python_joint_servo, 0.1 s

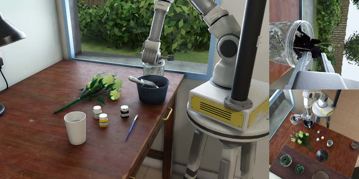R joints 1 44 22 132 -105 84 85, 457 -89 142, 49 -81 -32, 9 -33 94, 31. Torso joints 241. Camera -382 910 567, 65 -64 -42, -70 -71 -1
arm.servo_j([0.019, 0.762, 0.377, 2.308, -1.832, 1.459, 1.491])
arm.gripper.move(0.031)
torso.move(0.241)

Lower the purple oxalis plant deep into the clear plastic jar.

arm.servo_j([0.021, 0.760, 0.378, 2.309, -1.831, 1.456, 1.490])
